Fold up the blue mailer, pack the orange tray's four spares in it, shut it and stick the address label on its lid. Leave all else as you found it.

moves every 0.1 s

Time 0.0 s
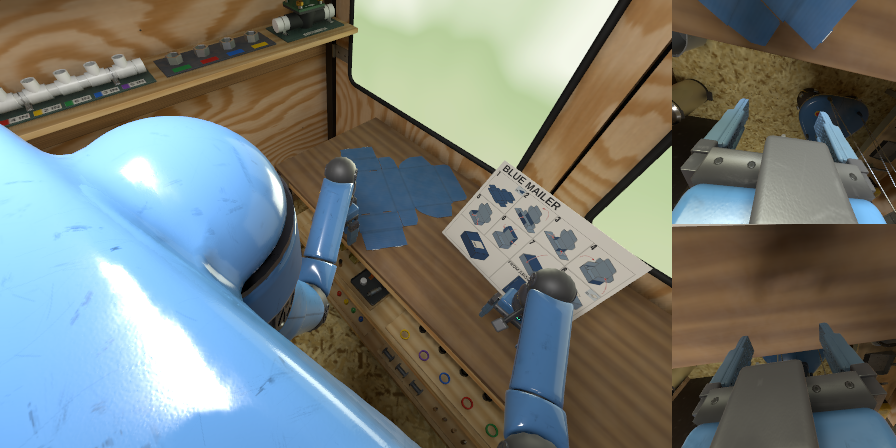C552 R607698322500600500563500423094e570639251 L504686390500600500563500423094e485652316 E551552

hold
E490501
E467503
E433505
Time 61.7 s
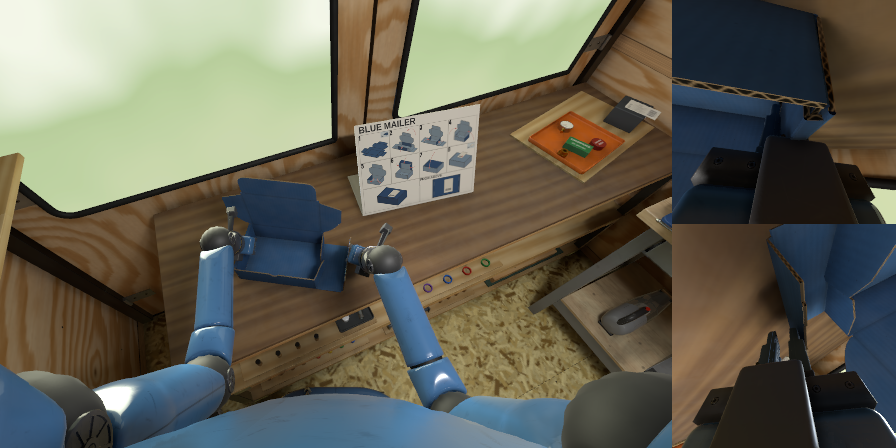C556 R515706362473582551410460517024e553656256 L432714376506588547401499513014e443654270 E500556

R493504502499511537540
R486501503498511536527
R481498504497510532500
R480495504497507525500
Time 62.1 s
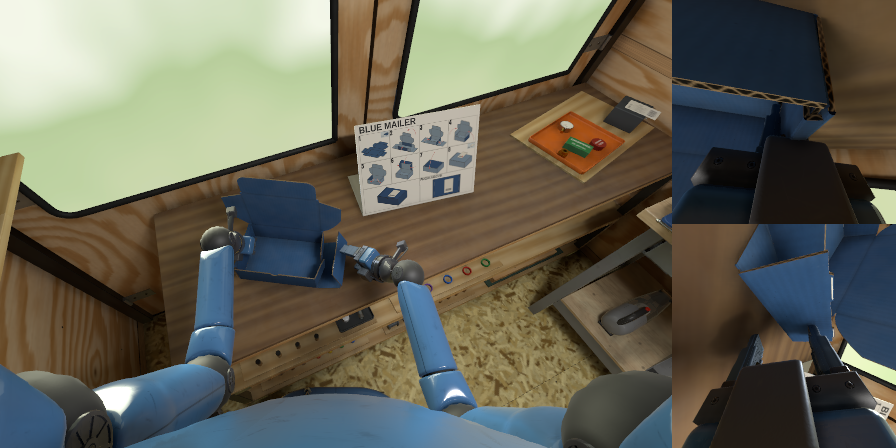C556 R510706362443561555446421531065e555657252 L432714375505588547401499512014e443654270 E500556

R482494504498504517500
R483494504499502508500
R485494503500500501500
R491496502
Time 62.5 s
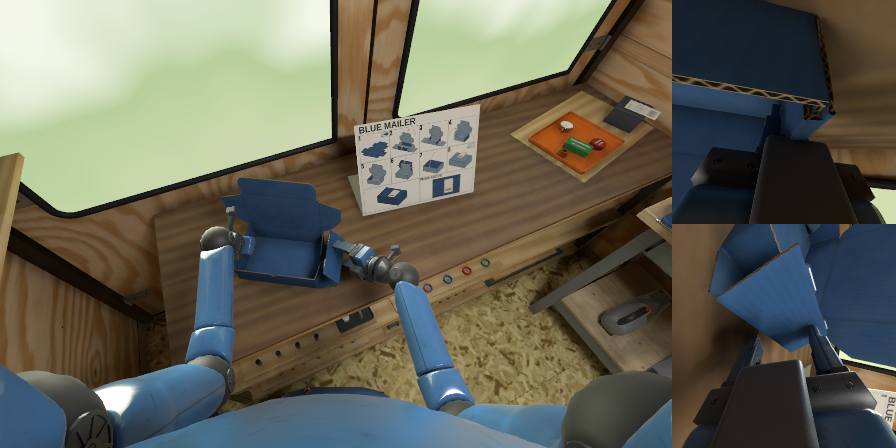C556 R503703363436552557460415534065e554656253 L432714375505588547401499513014e443654270 E500556

hold
hold
hold
R496499501500500498480
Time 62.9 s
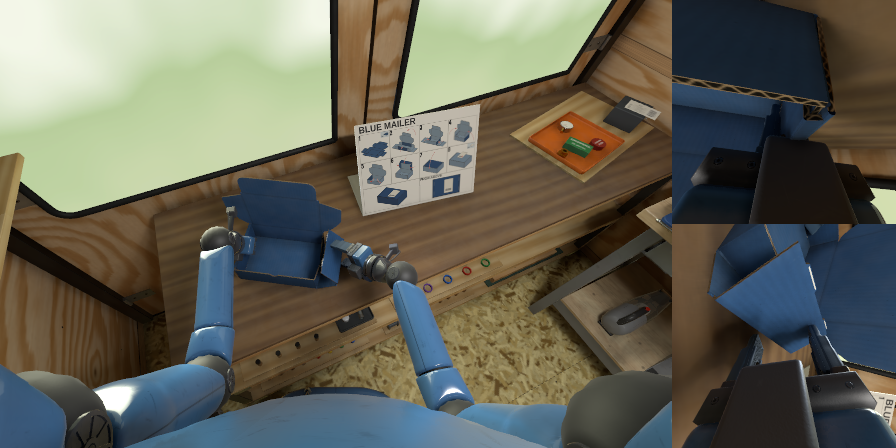C556 R503703364437553557459415534065e554656253 L432714375506588547401499513014e443654270 E500556

R492498502500499497500
R486497503500499495500
R482496503500499494500
R480497503501498493500
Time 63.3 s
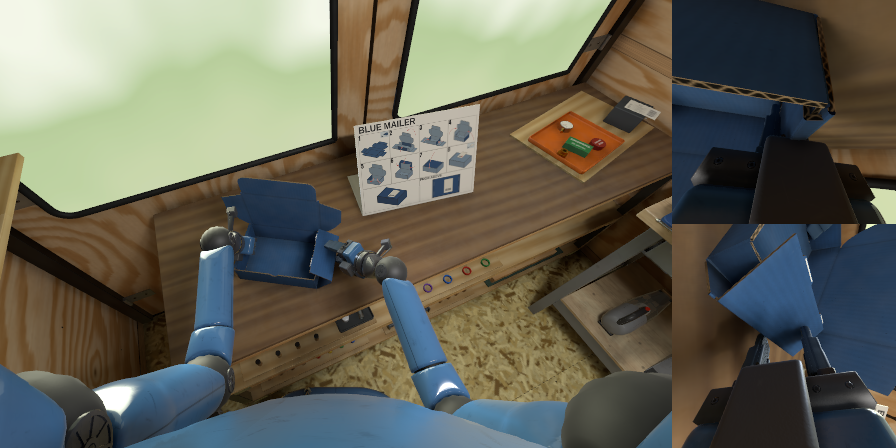C556 R498701364439556556454418533046e553656255 L432714375506588546401499513014e443654270 E500556

R480500503501498492500
R481503503501498491500
R482504503501497490500
R485502502501496487500
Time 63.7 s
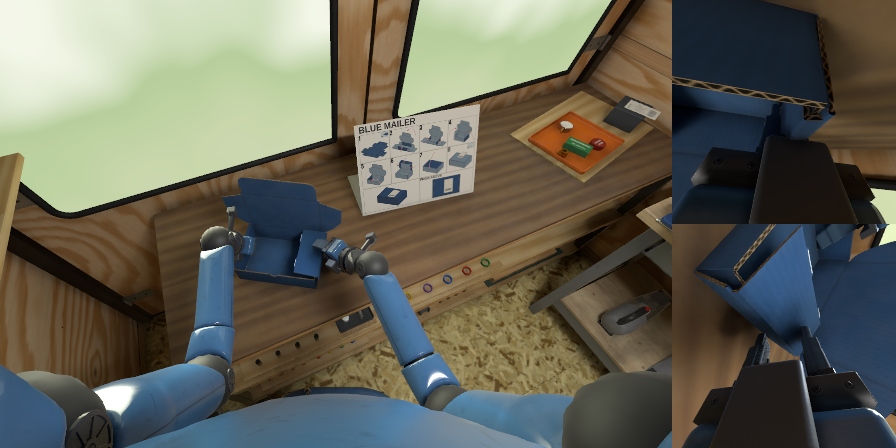C556 R489701365447564555440425528046e551656259 L432714375506589546401499513014e443654270 E500556

R489500502501495483500
R492501502501493476500
R493503502501491471500
R494507502500490469500
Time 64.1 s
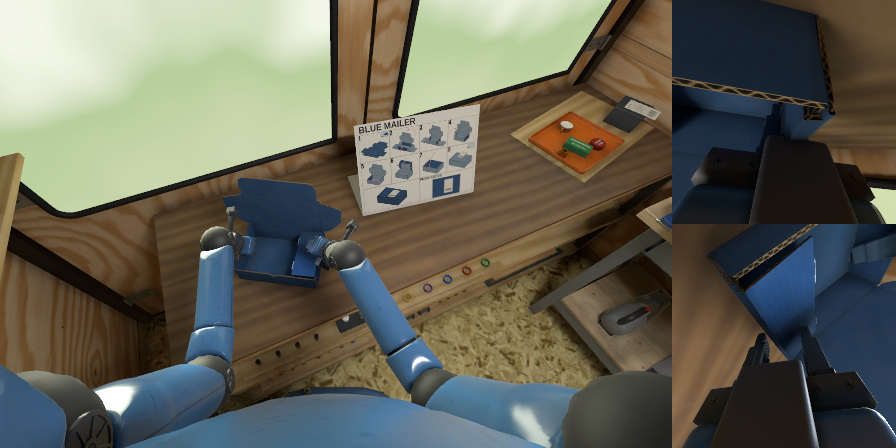C556 R486701366464577552417448520046e546655266 L432714375506588547401499513014e443654270 E500556

R496512501499492469500
R497517501497495471500
R498517501496498475500
R499509501498500485500
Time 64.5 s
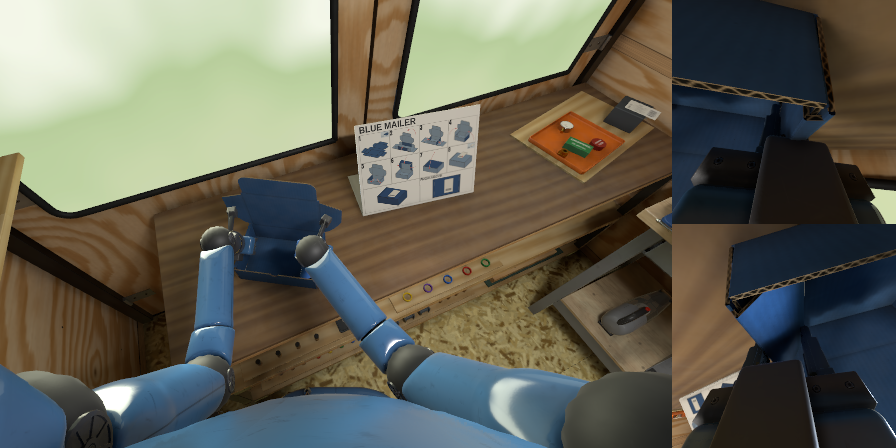C556 R485707366499588548401491513045e536651275 L433714375506588546401500513014e444654270 E500556

R500503500
hold
hold
hold
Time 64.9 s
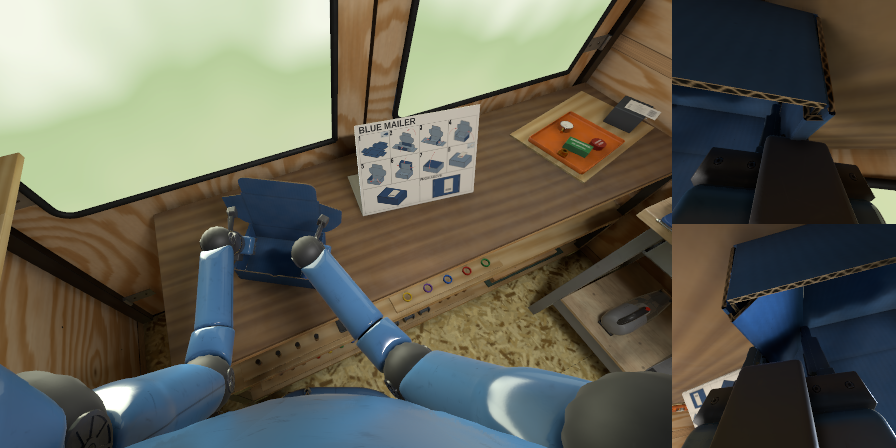C556 R485707366500588548401493514045e534650276 L432714375506588546401500514014e443654270 E500556

R505507504500500496490
R510512507500500492490
R510511507501500494460
R508508505502500498460
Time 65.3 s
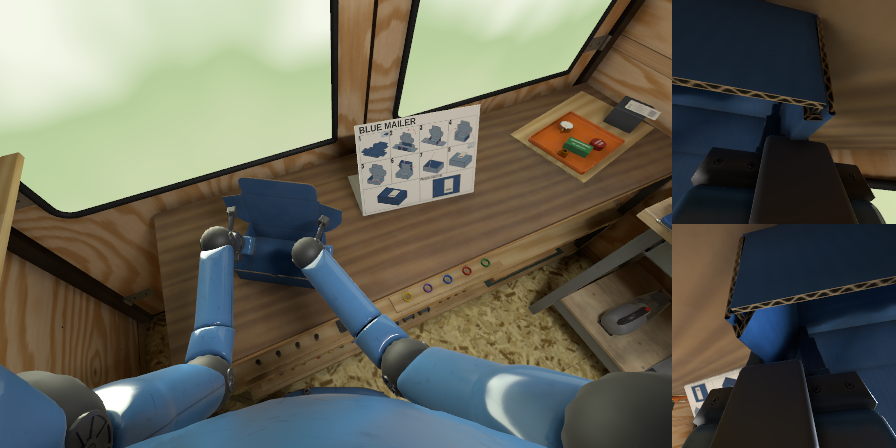C556 R489711368506587549401500514033e534649277 L433714375506588546401500514014e444654270 E500556

R505505503501500499461
R504503502
hold
hold
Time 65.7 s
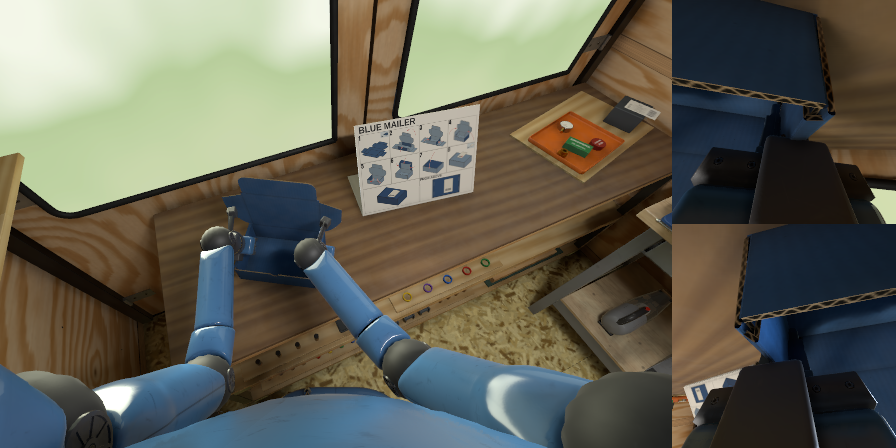C556 R489712368506587549401499513015e534650277 L432714376506588546401500513014e443654270 E500556

R500503501
hold
R500503501
hold
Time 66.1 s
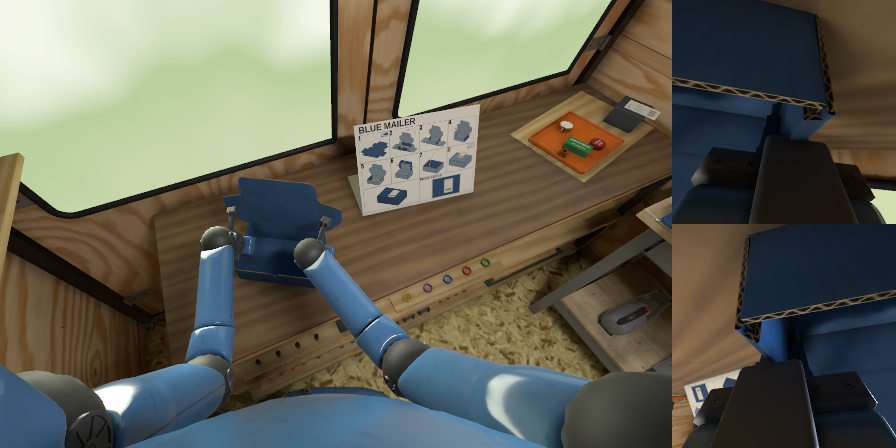C556 R489712368506587549401500513014e534650277 L432714376506588546401500513014e443654271 E500556

hold
hold
hold
hold
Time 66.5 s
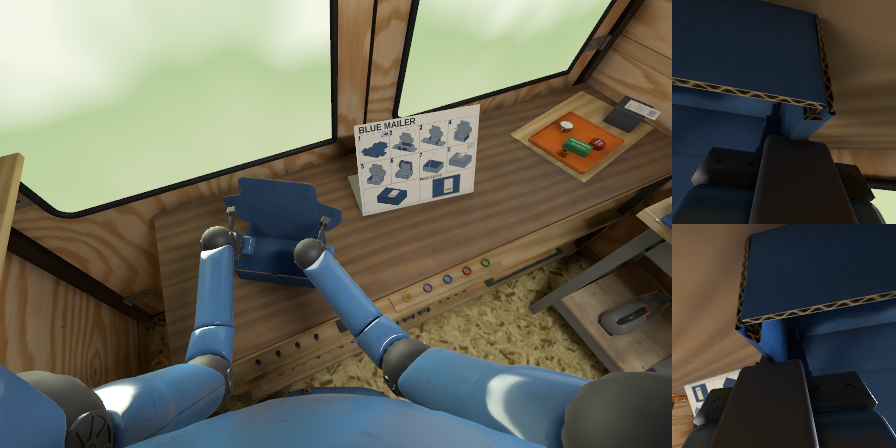C556 R489712368507587549401500513014e534650277 L432714376506588546401500513014e443654271 E500556

R499503501
R499505501501501500504
R499508501
R499512501
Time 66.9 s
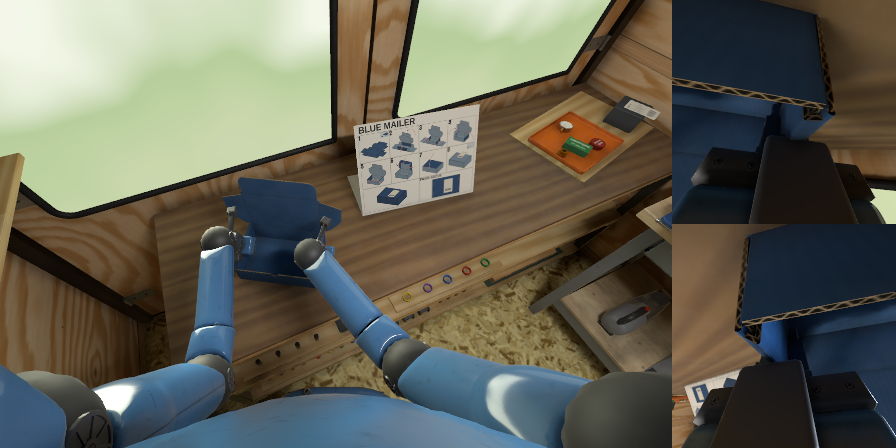C556 R489712369506587549401499514014e533650278 L432714376505588546401499513014e443654271 E500556

R499515501500500499500
R500517501500500499504
R500519501
hold
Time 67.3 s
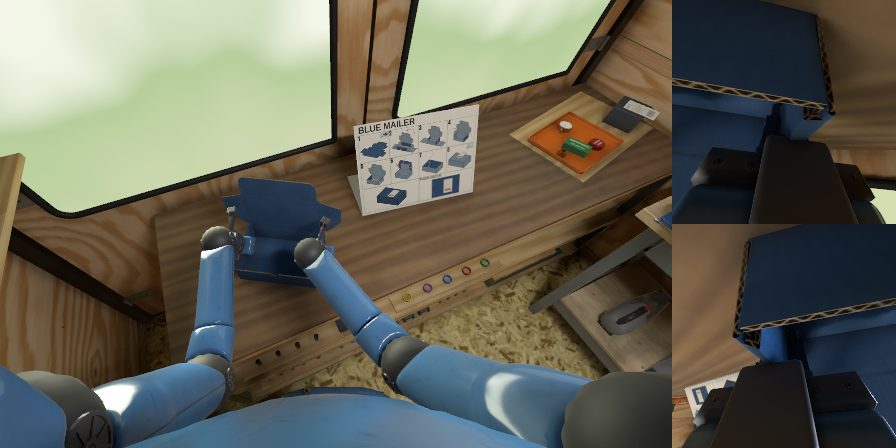C556 R489714369506588548401500514014e533649279 L432714376505588546401499512014e443654272 E500556

R500518502
hold
hold
hold
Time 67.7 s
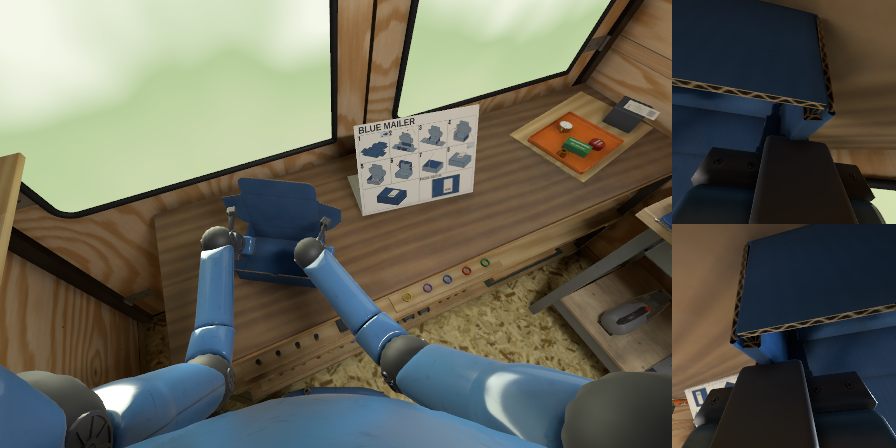C556 R489714369506588547401500514014e533649279 L432714376505588546401499512014e443654272 E500556

hold
R500510501502499499490 L501506502503501499500
R500506501500499499500 L500505502502501499500
R499503501 L500503502501501499500
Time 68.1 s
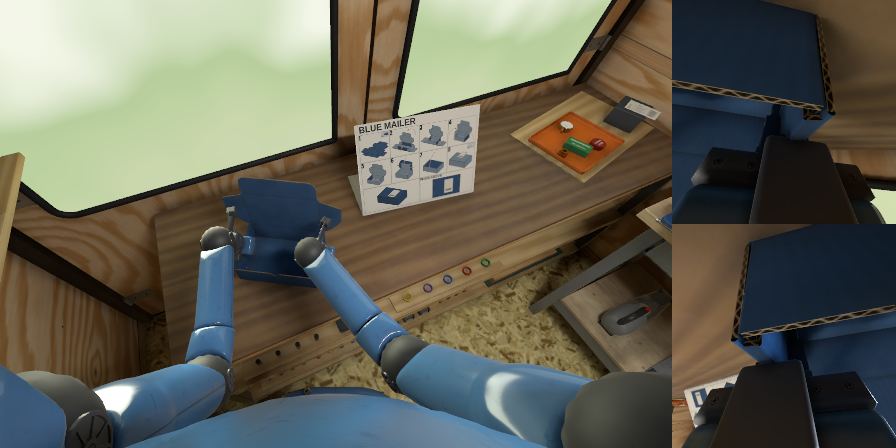C556 R490714368506588546401500514014e533649279 L432714375506589546401500512014e443654271 E500556

R499500501 L500500502
R499495501 L500495502
R500489500 L501489502
R504482497500501500500 L505482499501502500500
